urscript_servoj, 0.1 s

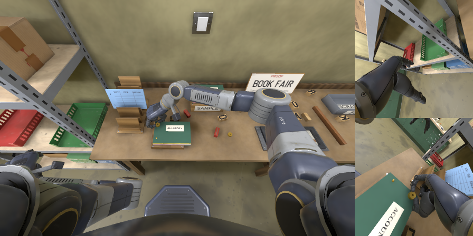R joints 10 73 -95 70 103 -52 -48, 449 104 58, 0 0 -100, -16 99 1, 1, tips 7 35 106, 28 59 108, 6 44 70, -9 40 63, -21 39 57. L joints -14 13 98 122 14 -80 -60, 227 544 85, -7 34 -94, -85 -51 -13, 96, tips 15 12 123, 21 -106 124, 4 -106 125, -13 -107 122, -28 -104 102. Torso joints 599. Base. Head 0 56. Camera 104 1 628, 56 0 -83, 0 -100 0
servoj([0.1738, 1.2713, -1.6530, 1.2270, 1.7918, -0.9071, -0.8453]) # right
rq_move(253) # right
set_thumb([0.007, 0.035, 0.106]) # right
set_index([0.028, 0.059, 0.108]) # right
set_middle([0.006, 0.044, 0.070]) # right
set_ring([-0.009, 0.040, 0.063]) # right
set_little([-0.021, 0.039, 0.057]) # right
servoj([-0.2485, 0.2229, 1.7021, 2.1237, 0.2409, -1.3959, -1.0423]) # left
rq_move(0) # left
set_thumb([0.015, 0.012, 0.123]) # left
set_index([0.021, -0.106, 0.124]) # left
set_middle([0.004, -0.106, 0.125]) # left
set_ring([-0.013, -0.107, 0.122]) # left
set_little([-0.028, -0.104, 0.102]) # left
set_torso([0.599])
set_base([0.000, 0.000, 0.0000])
set_head([0.0013, 0.9773])

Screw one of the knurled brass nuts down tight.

servoj([0.1752, 1.2705, -1.6532, 1.2273, 1.7919, -0.9079, -0.8467]) # right
rq_move(255) # right
set_thumb([0.014, 0.039, 0.105]) # right
set_index([0.024, 0.052, 0.105]) # right
set_middle([0.006, 0.044, 0.069]) # right
servoj([-0.2500, 0.2234, 1.7038, 2.1244, 0.2407, -1.3961, -1.0427]) # left
set_base([0.000, 0.000, -0.0001])
